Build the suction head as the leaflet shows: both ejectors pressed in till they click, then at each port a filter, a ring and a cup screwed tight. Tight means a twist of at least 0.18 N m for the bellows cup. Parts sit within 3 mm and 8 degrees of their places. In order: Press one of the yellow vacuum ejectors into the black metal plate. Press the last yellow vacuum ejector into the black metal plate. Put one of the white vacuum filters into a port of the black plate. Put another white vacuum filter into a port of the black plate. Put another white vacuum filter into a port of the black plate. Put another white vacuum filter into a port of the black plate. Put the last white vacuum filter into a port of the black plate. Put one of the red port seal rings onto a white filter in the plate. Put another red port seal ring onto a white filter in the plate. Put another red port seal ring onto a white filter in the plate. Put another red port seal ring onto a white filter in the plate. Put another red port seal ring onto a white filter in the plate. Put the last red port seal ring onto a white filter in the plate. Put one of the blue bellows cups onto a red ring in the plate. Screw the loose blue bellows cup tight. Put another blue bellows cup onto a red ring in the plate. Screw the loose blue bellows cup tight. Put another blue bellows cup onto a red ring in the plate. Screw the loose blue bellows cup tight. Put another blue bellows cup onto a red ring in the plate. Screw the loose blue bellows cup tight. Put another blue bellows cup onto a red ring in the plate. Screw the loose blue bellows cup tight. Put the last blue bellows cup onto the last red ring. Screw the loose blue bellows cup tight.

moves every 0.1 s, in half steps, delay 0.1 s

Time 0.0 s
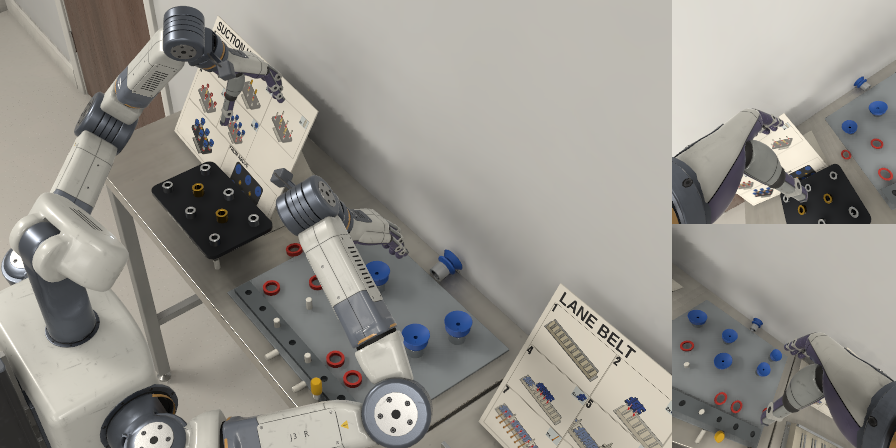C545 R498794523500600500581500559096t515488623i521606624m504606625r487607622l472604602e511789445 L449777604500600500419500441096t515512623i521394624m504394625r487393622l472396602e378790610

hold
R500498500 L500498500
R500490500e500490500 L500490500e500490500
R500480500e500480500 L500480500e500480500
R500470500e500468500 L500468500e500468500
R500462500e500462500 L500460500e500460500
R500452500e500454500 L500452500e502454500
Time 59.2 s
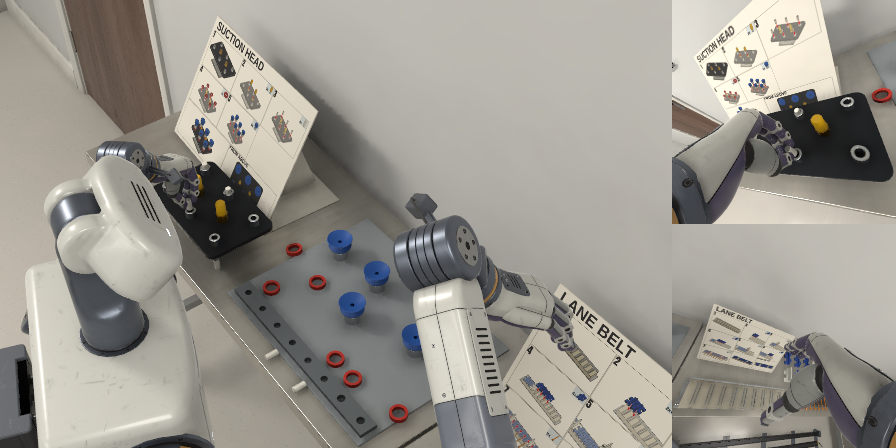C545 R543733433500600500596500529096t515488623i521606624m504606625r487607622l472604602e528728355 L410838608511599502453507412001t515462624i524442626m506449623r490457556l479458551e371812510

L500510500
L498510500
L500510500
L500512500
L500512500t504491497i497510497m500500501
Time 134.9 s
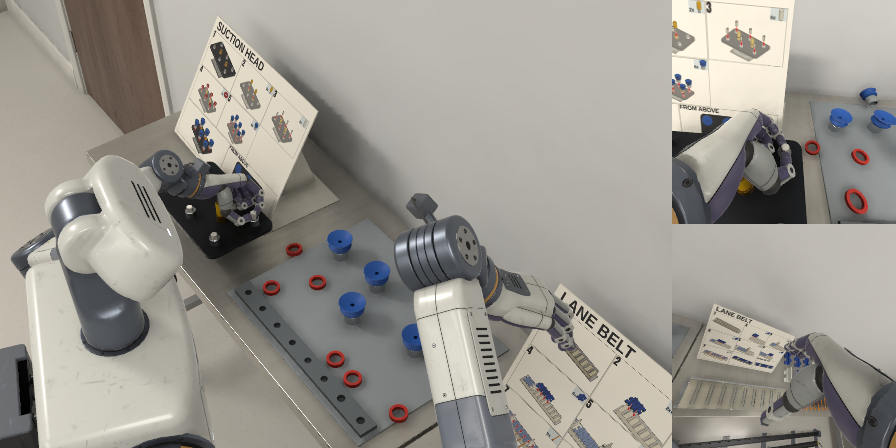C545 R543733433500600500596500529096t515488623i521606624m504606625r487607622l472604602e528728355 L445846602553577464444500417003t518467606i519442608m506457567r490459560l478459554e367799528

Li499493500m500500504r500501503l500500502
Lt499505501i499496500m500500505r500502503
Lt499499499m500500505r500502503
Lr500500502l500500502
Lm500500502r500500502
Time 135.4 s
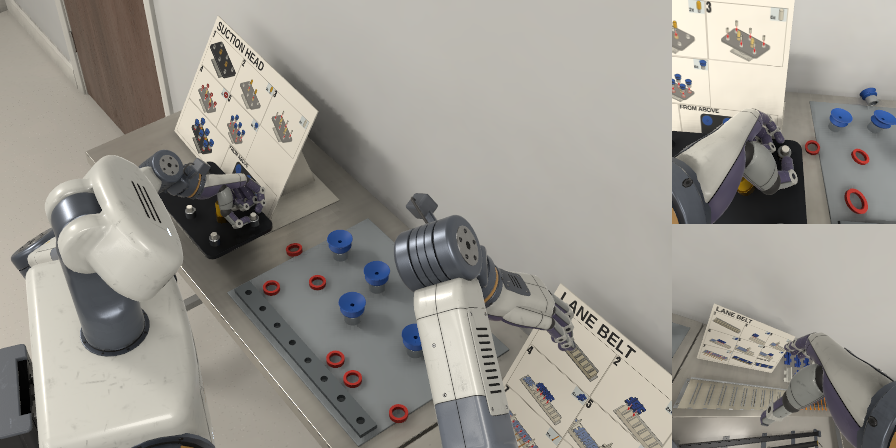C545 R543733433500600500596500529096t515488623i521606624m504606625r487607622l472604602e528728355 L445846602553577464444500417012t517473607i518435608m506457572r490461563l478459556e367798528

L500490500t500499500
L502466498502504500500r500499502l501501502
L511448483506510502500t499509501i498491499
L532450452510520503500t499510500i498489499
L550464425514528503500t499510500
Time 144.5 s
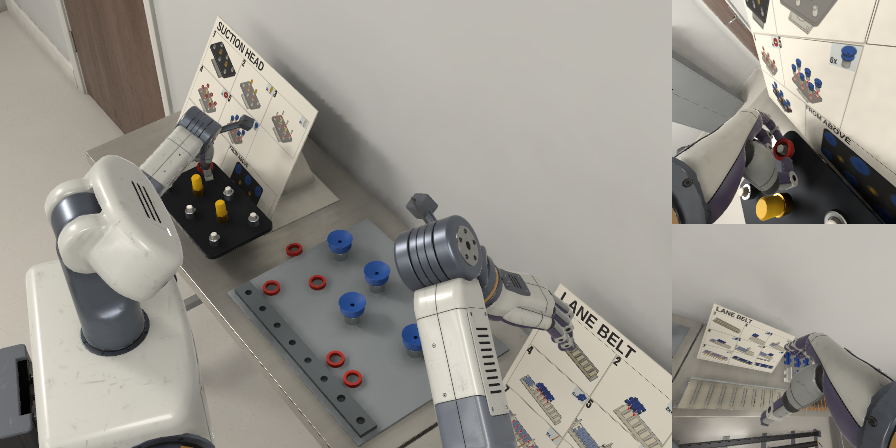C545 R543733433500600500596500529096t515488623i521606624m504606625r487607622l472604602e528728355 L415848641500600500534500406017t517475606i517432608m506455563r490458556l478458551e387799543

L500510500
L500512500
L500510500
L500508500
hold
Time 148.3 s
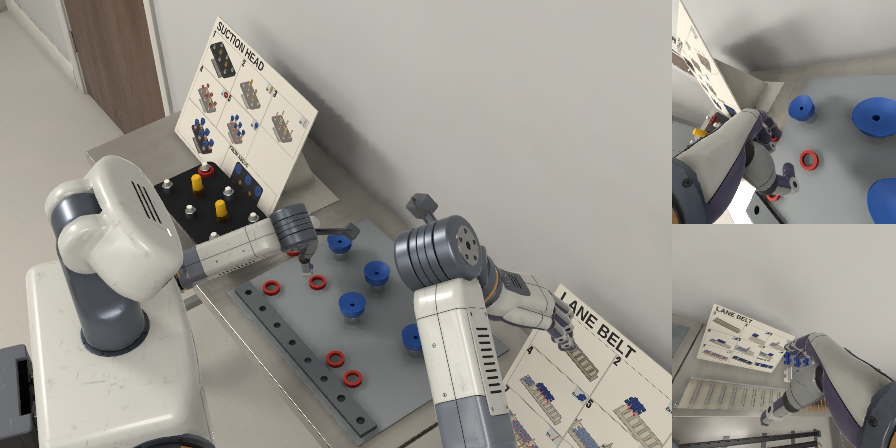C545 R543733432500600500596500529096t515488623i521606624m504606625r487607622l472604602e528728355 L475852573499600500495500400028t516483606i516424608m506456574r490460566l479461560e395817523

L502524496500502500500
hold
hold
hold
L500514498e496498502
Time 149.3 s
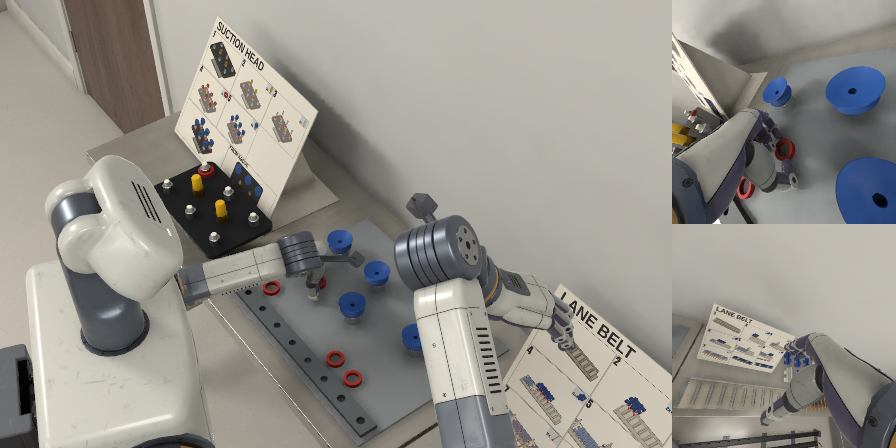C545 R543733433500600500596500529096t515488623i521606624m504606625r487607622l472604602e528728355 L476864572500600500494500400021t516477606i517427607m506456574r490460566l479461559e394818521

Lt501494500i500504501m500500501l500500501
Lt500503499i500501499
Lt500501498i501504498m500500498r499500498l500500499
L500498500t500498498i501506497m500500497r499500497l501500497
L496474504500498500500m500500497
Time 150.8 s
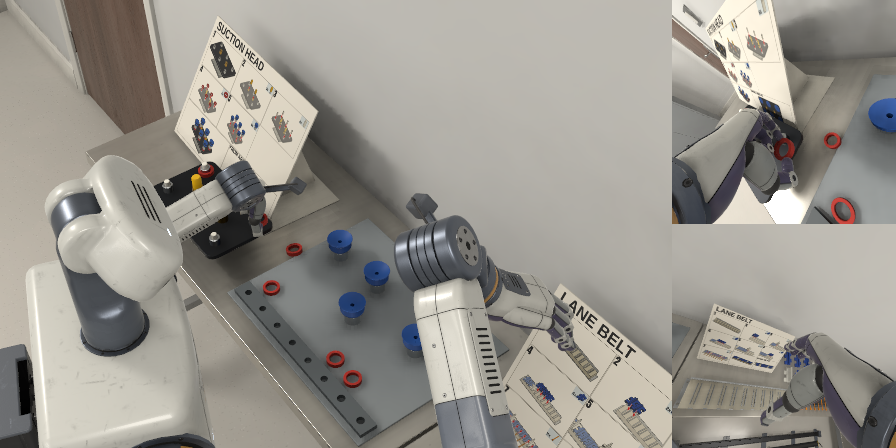C545 R543733432500600500596500529096t515488623i521606624m504606625r487607622l472604602e528728355 L443838595500600500510500400016t517475606i517432608m507456565r490459557l479460552e376807526

L407470565500490500500e462472502
L405470565500490502500e468474504
L405472565502488502500r499499499l500499499e476478503
L407476565502488500500e478480505
L407478567502488500500
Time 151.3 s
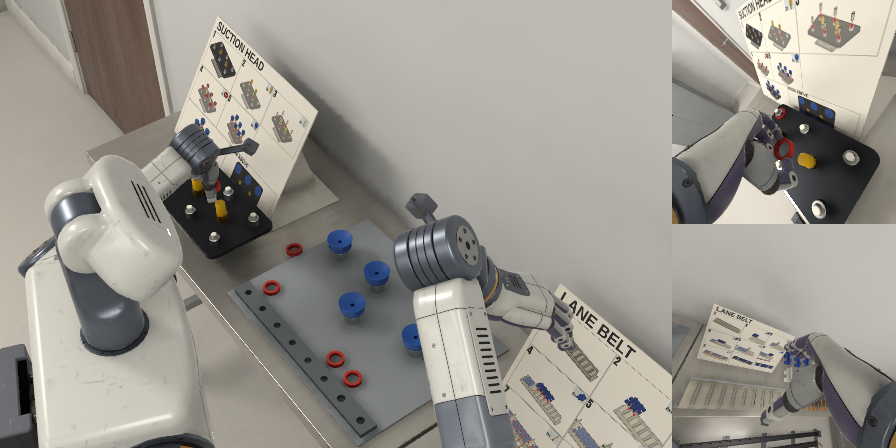C545 R543733433500600500596500529096t515488623i521606624m504606625r487607622l472604602e528728355 L421831610500600500518500402017t517475606i517432608m507455563r490458556l478459551e369802527

L405492567500488500500
L409508565500490500500
L421540554500490502500
L440566541502490502500
L467576522
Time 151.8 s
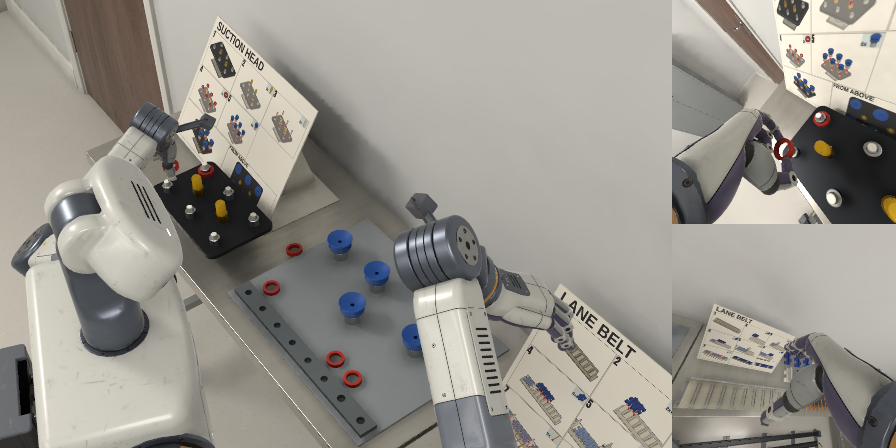C545 R543733433500600500596500529096t515488623i521606624m504606625r487607622l472604602e528728355 L398836627501600499528499404017t517475606i517432608m507455563r490458556l478458551e367798529

L488566509e508512494
L502540500
hold
L500502498500498500500
hold
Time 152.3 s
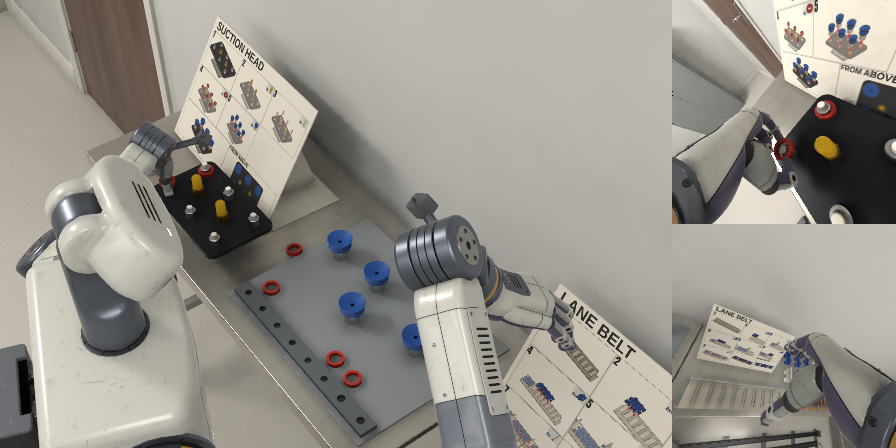C545 R543733433500600500596500529096t515488623i521606624m504606625r487607622l472604602e528728355 L396845628500600500529500404017t517475606i517432608m507455563r490458556l478458551e368800528

hold
L500502502
L500506502
L498508502
L500510500
L500510500
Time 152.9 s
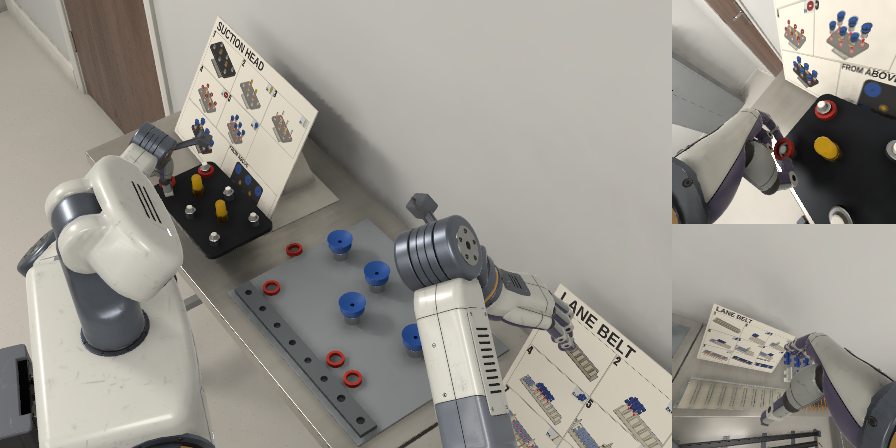C545 R543733433500600500596500529096t515488623i521606624m504606625r487607622l472604602e528728355 L396846628500600500530500405017t517475606i517432608m507455563r490458556l478458551e369800528

L500510500
L500510500
L500512500
L500512500
L500510500
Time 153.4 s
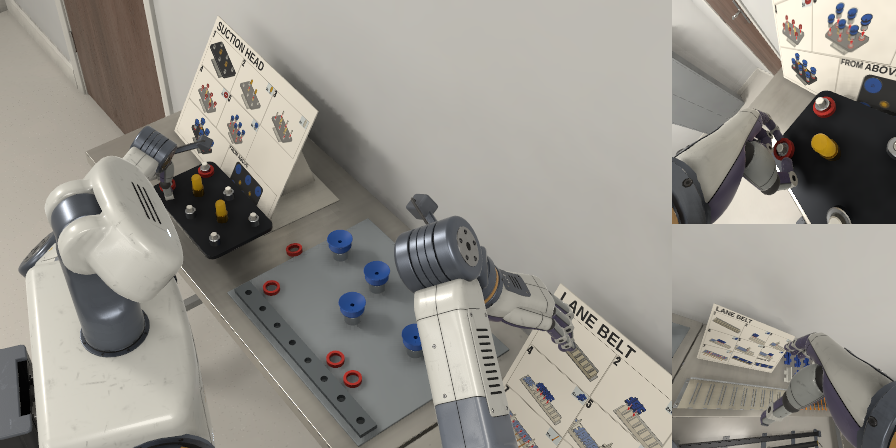C545 R543733432500600500596500529096t515488623i521606624m504606625r487607622l472604602e528728355 L396848628500600500530500405017t517475606i517432608m507455563r490458556l478458551e370801528

L500510500
L500508500
L500508500
hold
hold
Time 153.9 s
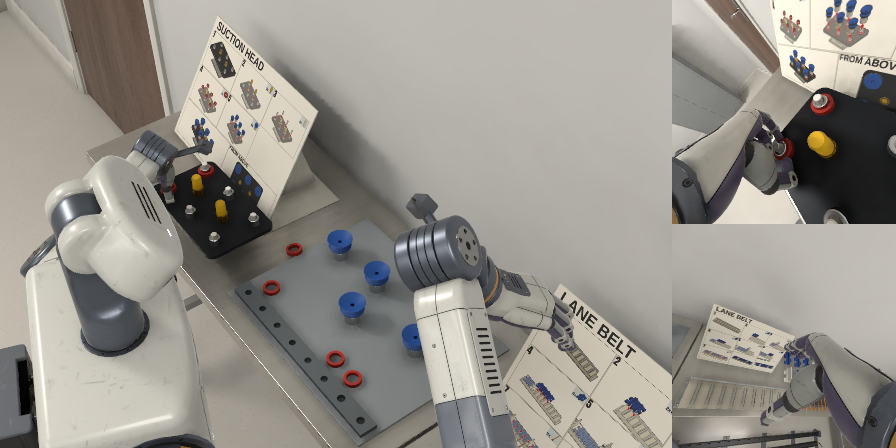C545 R543733432500600500596500529096t515488623i521606624m504606625r487607622l472604602e528728355 L396850628500600500530500405017t517475606i517432607m507455563r490458556l478458551e370802528

Lt501496499i501505498r500499500
Lt500499500i500502500
L500502500t500501500i500499500r500501500
Lt499504500i499497500r500501500
Lt499506500i499495500
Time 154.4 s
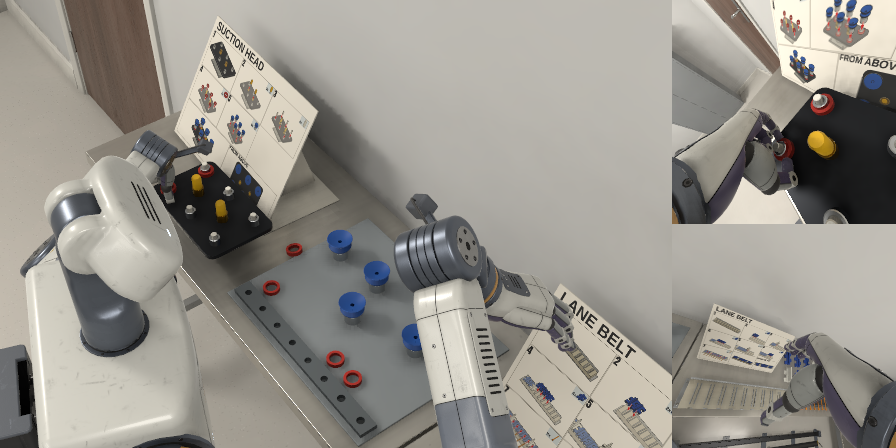C545 R543733432500600500596500529096t515488623i521606624m504606625r487607622l472604602e528728355 L396850628500600500530500405017t517476607i517431607m507455563r490458556l478458551e370802527

hold
Li500496500
Li500497501
hold
Li500498501
L500498500
L500478500500506500500
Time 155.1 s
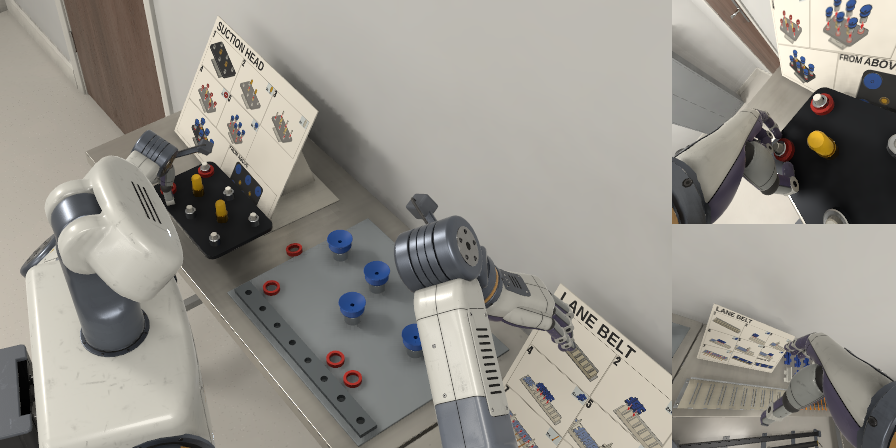C545 R543733432500600500596500529096t515488623i521606624m504606625r487607622l472604602e528728355 L396850628500600500530500405026t516481607i517426607m507455563r490458556l478458551e370802527

L506456498500512498500t500501500i499497501m500501503r500501502l500501501
L522438491500522496500i499499500m500501506r500501504l501503503
L539438480500532496500l500501504
L557448473498538496500m500500506r500500506l501501503
L568460468498540494500m500500505r500500505l501500506e482482499
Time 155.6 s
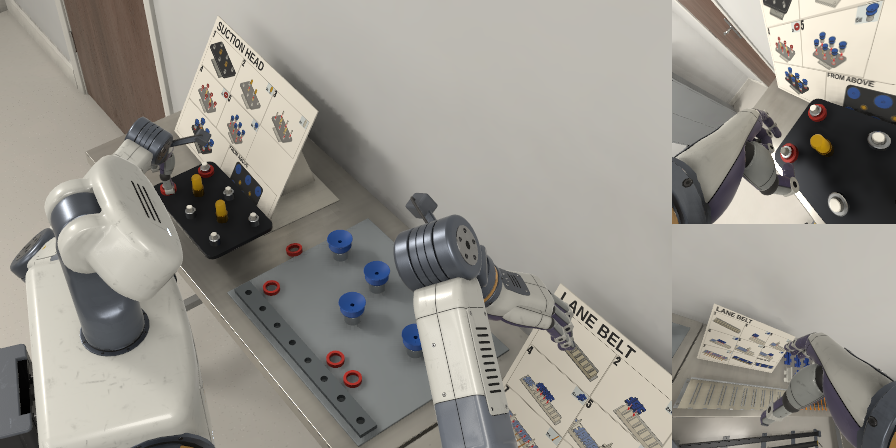C545 R543733433500600500596500529096t515488623i521606624m504606625r487607622l472604602e528728355 L400840626502600500516500401027t516482607i516424608m507456568r490459559l478460553e366799527

L574474466498540494500m500500505
L576482464498540494500r500500502
L578488462498540494500r500500502
L578490462500540494500
L578492462500538494500
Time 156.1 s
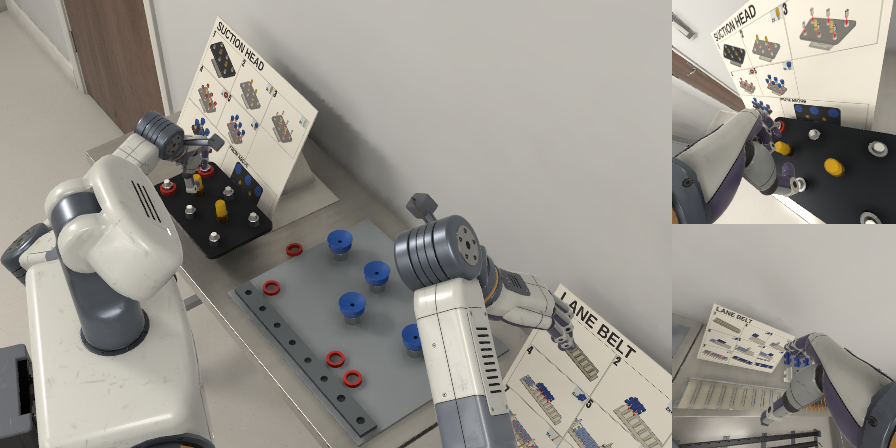C545 R543733433500600500596500529096t515488623i521606624m504606625r487607622l472604602e528728355 L421833616506600497477498403027t516482607i516424608m507456574r490460565l479461559e364796528

L578494464498538494500
L578498464498540494500
L578500464498540494500
L576504464500538494500
L578508464500538494500
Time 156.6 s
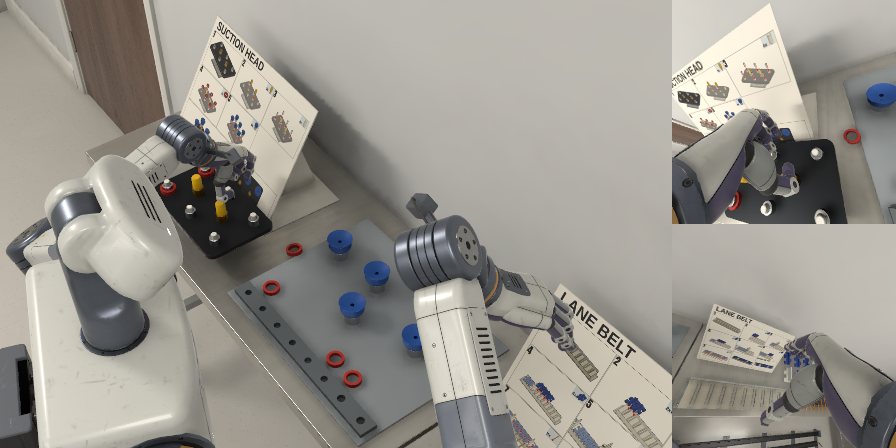C545 R543733433500600500596500529096t515488623i521606624m504606625r487607622l472604602e528728355 L441832606508599493445499417027t516482607i516424608m507456574r490460566l479460559e366795532

L578516462498540494500
L574524464498540496500e521492527
L566540469498540494500
L557554473500538494500
L539574482500532494500
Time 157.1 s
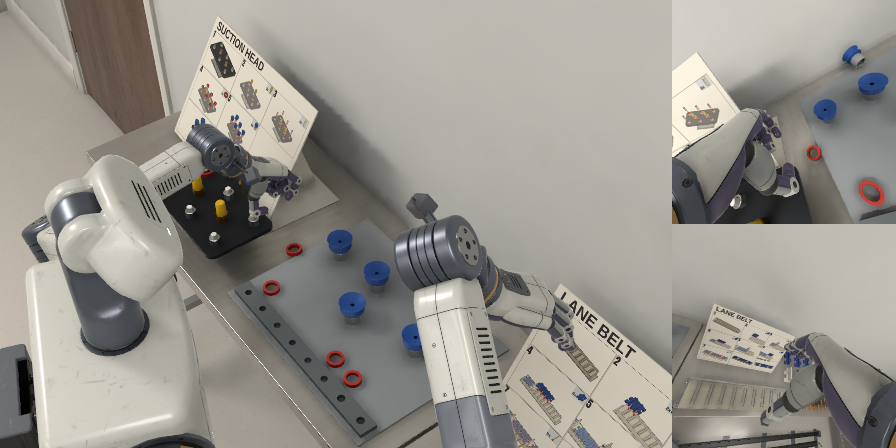C545 R543733433500600500596500529096t515488623i521606624m504606625r487607622l472604602e528728355 L458837598509599490421501438027t516482607i516424608m507456574r490460566l479460559e371794537

L522586491500524496500
L508582496498514498500
L502566498
L500536500
hold
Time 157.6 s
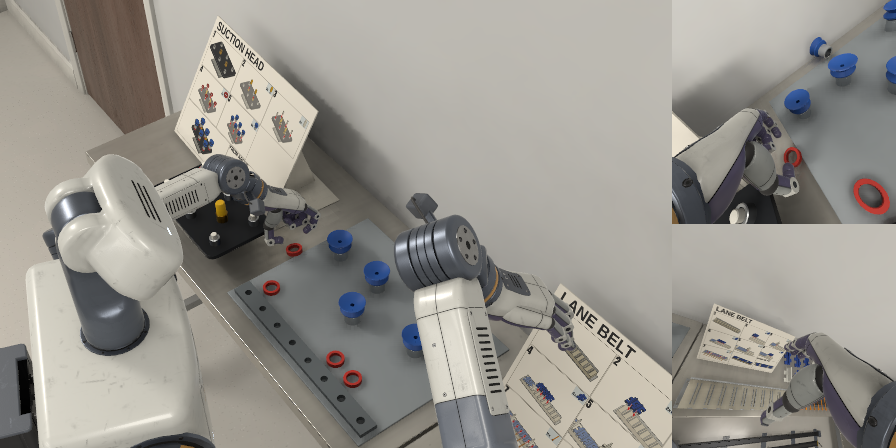C545 R543733433500600500596500529096t515488623i521606624m504606625r487607622l472604602e528728355 L464857595510599487411502454027t516482607i516424608m507456574r490460566l479460559e378799537

hold
hold
hold
L498516502502498500500
L498532502t501494500i501506500
L498538500500498500500t501493500i501502499
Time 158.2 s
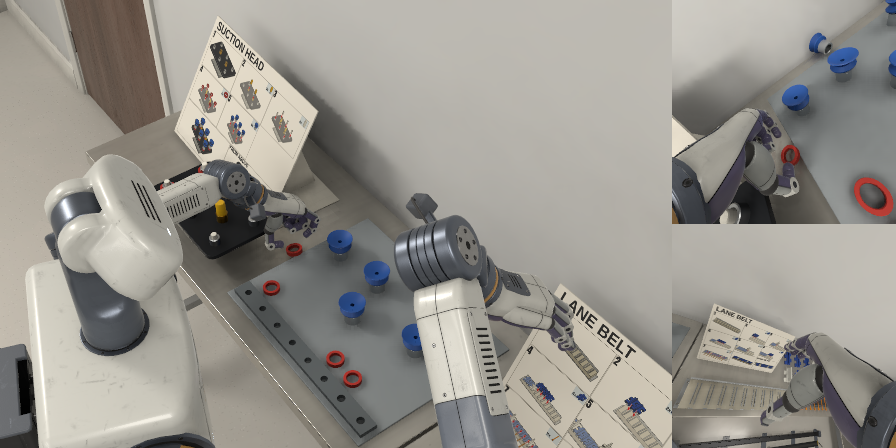C545 R543733433500600500596500529096t515488623i521606624m504606625r487607622l472604602e528728355 L464858595510599487412503453027t516482607i516424608m507456574r490460566l479460559e378800537

L500532500t500496499i500503499m500500499r500500499l500500499
L500520498t501493500i501505500m499500500r500500501l500501500
Lt501494500i500504501
Li501504500m500500501r500500501l500500501
L500500500t499504499i500502499
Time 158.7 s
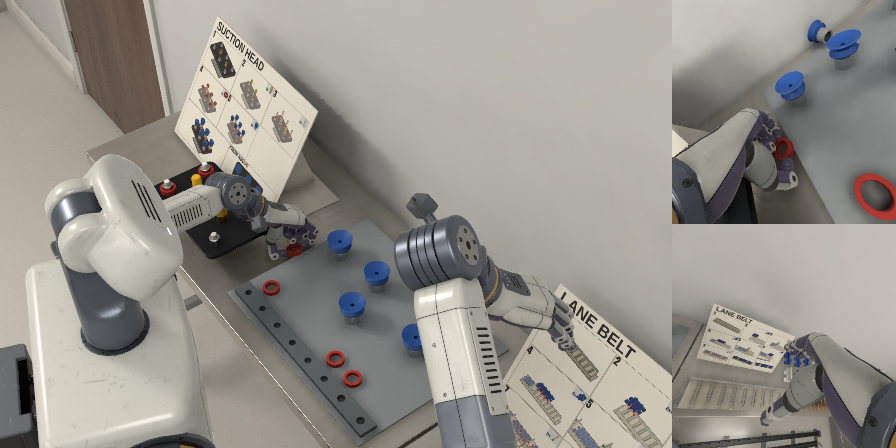C545 R543733433500600500596500529096t515488623i521606624m504606625r487607622l472604602e528728355 L464865595510599487412503453017t517474607i517429608m506456574r490460566l479461559e380802535

Lt499502499i500505498m501500498r500500498l500499498
L500496502t500498498i501507497m500500497r500500497l501500497
L500472500i501505498l501500497
L500444500t501493498i501506499m500500497r500500497l501499497
L496414502502494502500m500500497r500500497l501500498
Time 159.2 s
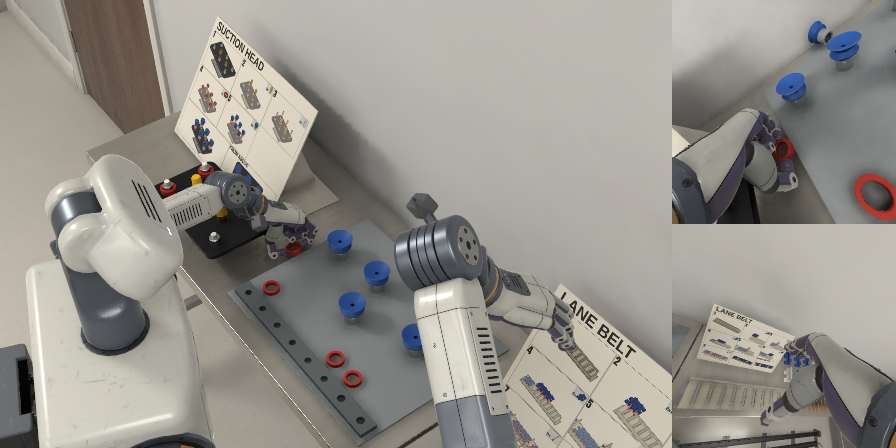C545 R543733433500600500596500529096t515488623i521606624m504606625r487607622l472604602e528728355 L464863595510599487412503452017t517476606i517432607m506456572r490460564l479461557e380801536

L490398507502486504500m500500497l500500498
L473400519504480506500m500500497r500500497l500500498
L452412537504476506500
L433440552504474508500m500500497r500499497l500499498
L419464562504474508500
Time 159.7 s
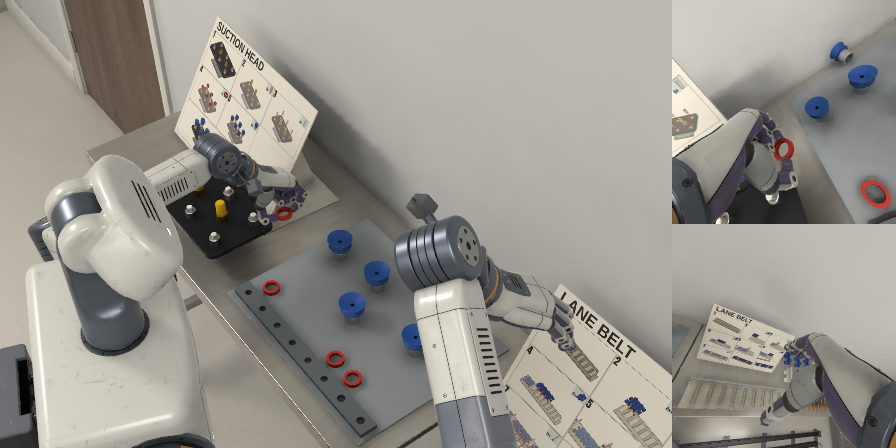C545 R543733432500600500596500529096t515488623i521606624m504606625r487607622l472604602e528728355 L457838601508599492420502440017t517476606i517432608m506456567r490460560l479460554e370792537

L411484569506474508500m500500497r500499498l500499498
L409498569506474508500t500495498m500500497r500499498
L415518564506474508500t500496498i500505498m500499498
L425534558506476508500t500497499r499499499l500499499
L448546539504482506500t501496498i501505498r499499499
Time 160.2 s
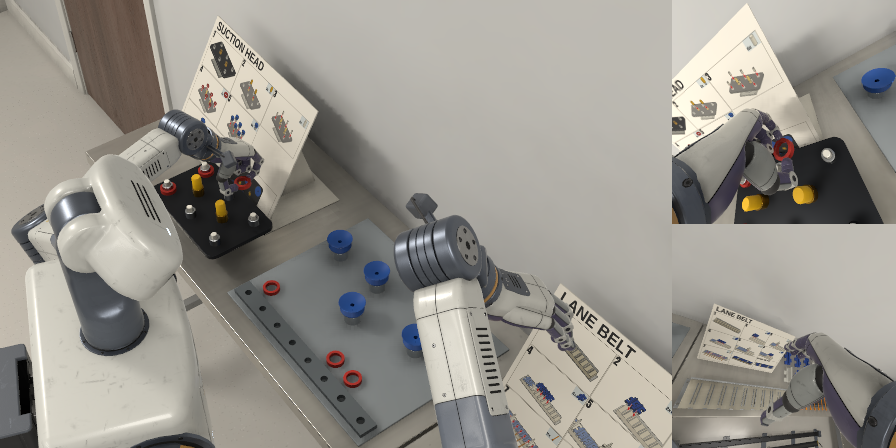C545 R543733433500600500596500529096t515488623i521606624m504606625r487607622l472604602e528728355 L436836616503600498435500424017t517475606i517432608m506456563r490458557l478459551e367791536

L475550519502490504500i501506498
L494534506t500495498r500499499
L500514500
Lt500497499i501504499
Lt500498499i501503499m500500501r500500501l501501501
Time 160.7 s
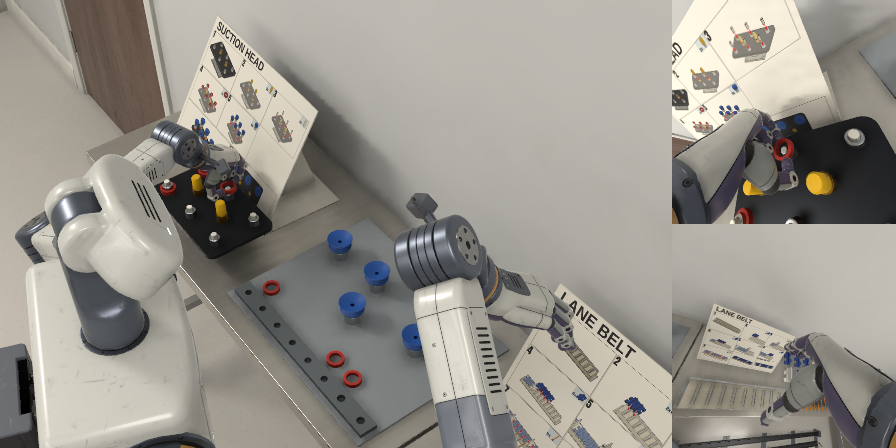C545 R543733433500600500596500529096t515488623i521606624m504606625r487607622l472604602e528728355 L429845622500600500442500419017t517475606i517431608m506455563r490457556l478458551e368793535

Li500503499m500500502r500501502l501501502
L500502502r500501503
L500506502m500501502l500501502
L500508502
L500508500
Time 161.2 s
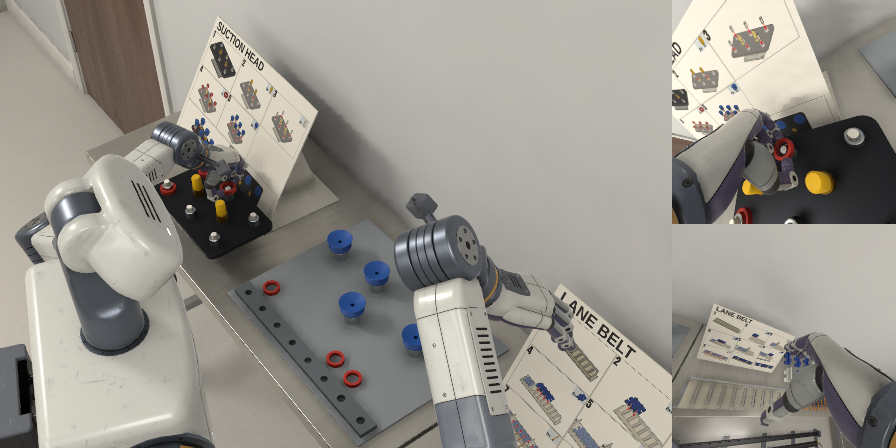C545 R543733433500600500596500529096t515488623i521606624m504606625r487607622l472604602e528728355 L429845622500600500441500419017t517475606i517431608m506455565r490458559l479459553e368793535

L500508500
L500510500
L500510500
L500510500
L500510500
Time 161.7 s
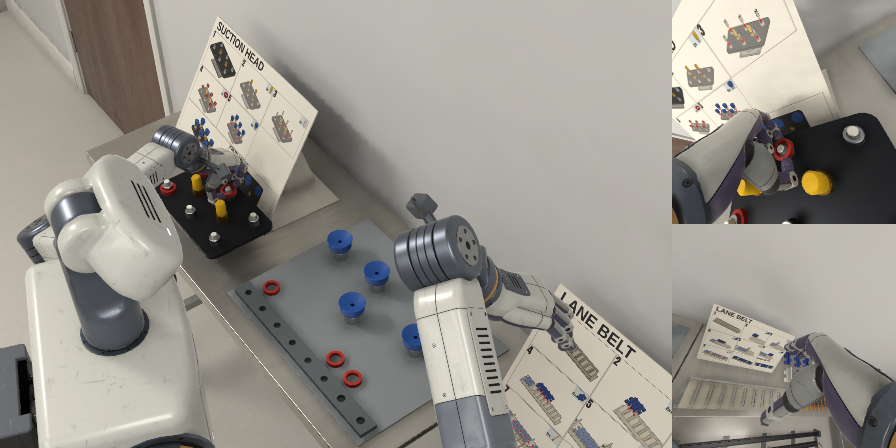C545 R543733433500600500596500529096t515488623i521606624m504606625r487607622l472604602e528728355 L429848622500600500441500419017t517475606i517431608m506456566r490458559l478460553e369794535

L500510500
L500510500
L500510500
L500508500i501504498
hold
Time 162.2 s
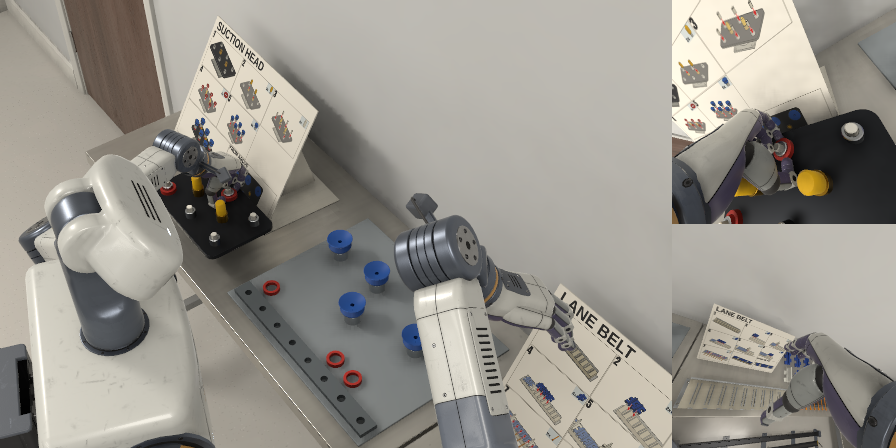C545 R543733433500600500596500529096t515488623i521606624m504606625r487607622l472604602e528728355 L429850622500600500441500419017t517475606i517431608m506456566r490458559l478460554e369795535

L500504500t500497499i501505498r500500499
Li501505499m500499499l501499499
Lr500499498
Lr500499499l500499499
L500502500t500499500i500501500m500501500r500500501l500501500
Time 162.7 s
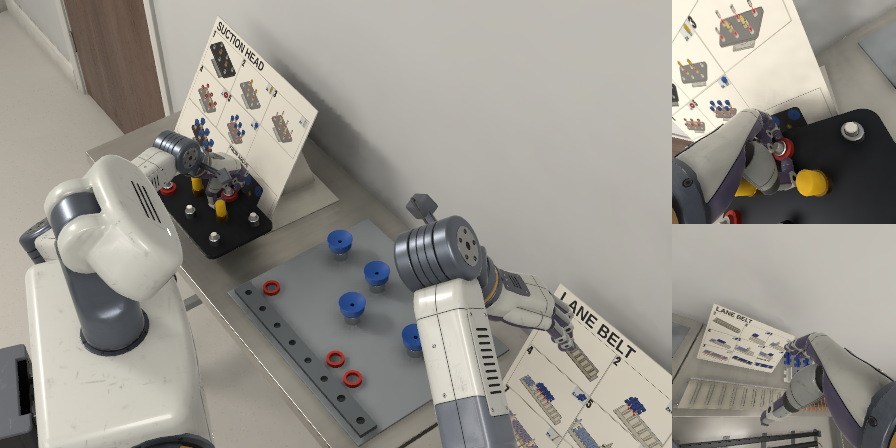C545 R543733432500600500596500529096t515488623i521606624m504606625r487607622l472604602e528728355 L429851622500600500442500419017t517475606i517431607m506455565r490458558l479459553e370795535

Lt500501500i500499500m500501501r500501501l500501501
Lt500504501i500497500l500501501
Lt499505501i499496500
hold
Lt499503500i499497500
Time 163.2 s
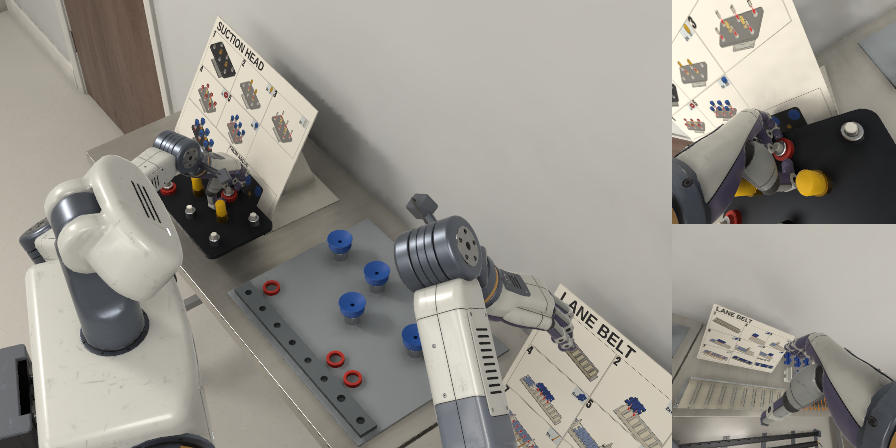C545 R543733432500600500596500529096t515488623i521606624m504606625r487607622l472604602e528728355 L429850622500600500441500419021t517479607i517428607m506456566r490459559l478460553e370795535

hold
Lt500502499
hold
L500498500
L500476500t501501500
L500448502t500502500i500498500m500500502r500500502l500500502
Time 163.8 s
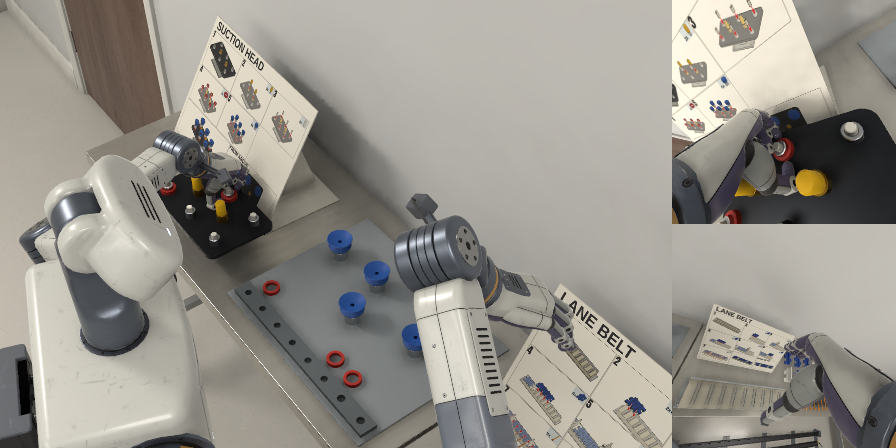C545 R543733433500600500596500529096t515488623i521606624m504606625r487607622l472604602e528728355 L429850622500600500441500419025t517481606i517426607m506456566r490459559l478460553e369794535

L500416502t500501500i500498500m500500505r500501504
L502406496500498500500t499501500m500500506r500501504
L511428475500486500500m500500505r500501505l501500502
L522462455500472502500m500500503r500500502
L527494439500464502500m500500502r500500502e493522474
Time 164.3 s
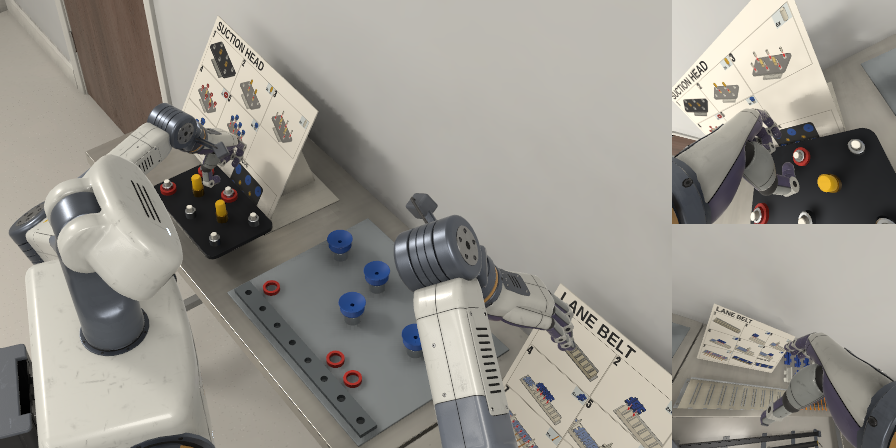C545 R543733433500600500596500529096t515488623i521606624m504606625r487607622l472604602e528728355 L430832619500600500447500415027t516482606i516424607m506456572r490460564l478460556e365791534

L531510434500464500500r500500502l500500502e501530472
L530522430498462500500m500500501e508538470
L533522432500462500500r500500501e519540473
L533524434500462500500l500500501
L531526434500462500500
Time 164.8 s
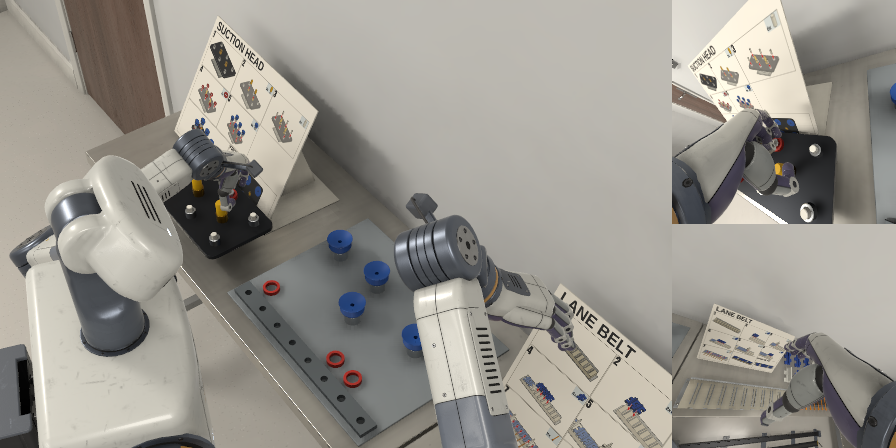C545 R543733433500600500596500529096t515488623i521606624m504606625r487607622l472604602e528728355 L438835602500600501478501403027t516482606i516424607m506457574r490460566l478460558e368801527

L531528434498462500500l500501501
L531528432498462500500
L531528434500464500500l501501501
L531530434500462500500e543538476
L531530436498462500500
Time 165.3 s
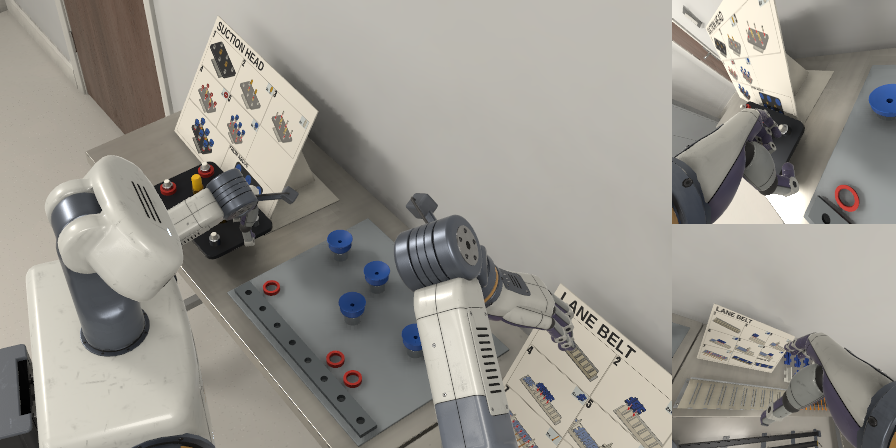C545 R543733433500600500596500529096t515488623i521606624m504606625r487607622l472604602e528728355 L445841587500600501508501400027t516482606i516424607m506457574r490460566l478461559e376810521

L529532436498462500500
L527538439498464502500
L525542445500466502500
L516546465500478500500
L507548484500490500500
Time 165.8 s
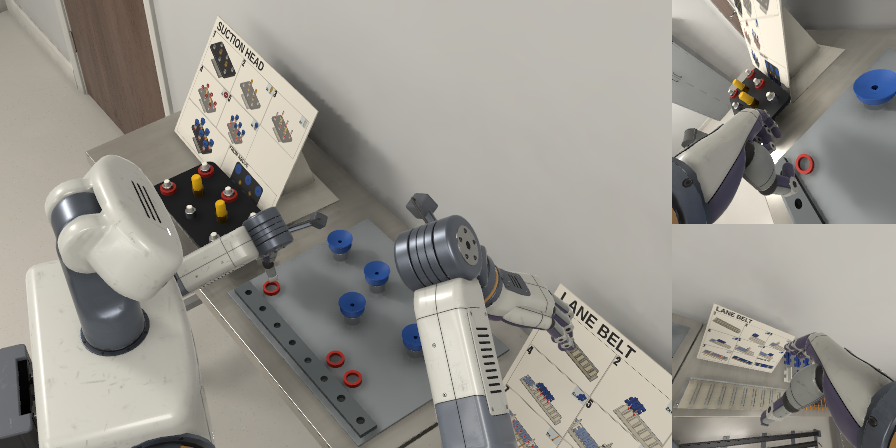C545 R543733433500600500596500529096t515488623i521606624m504606625r487607622l472604602e528728355 L453851570500600501542501409027t516482606i516424607m506457574r490460566l479461560e390821511

L500532496
L500514500
hold
hold
hold
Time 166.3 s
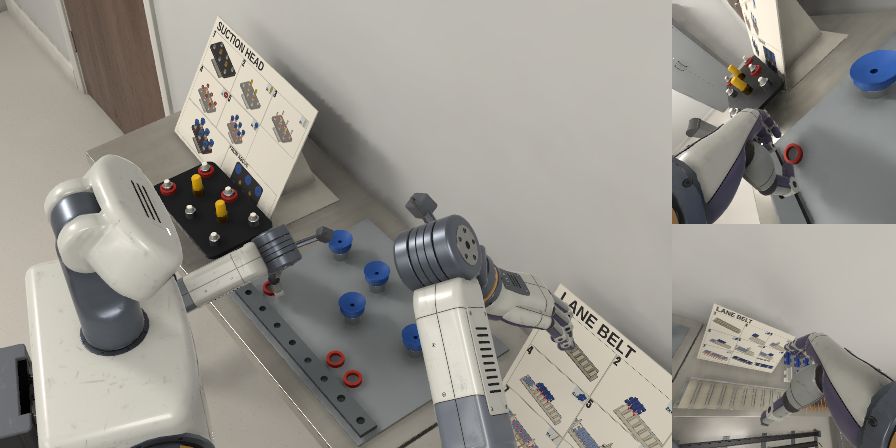C545 R543733433500600500596500529096t515488623i521606624m504606625r487607622l472604602e528728355 L453857569500600500544501410027t516482606i516424607m506457574r490460566l479461560e390821509

L500514498e498498502
L500530498498500500500t501495500i501505501e498500498
L500536498t501493501i500502501e500502494
L500532500t500497500i500503500m500500499r500500499l500500499e502504492
L500520500t501493500i500505500m500500501r499500500l500500499e500502496
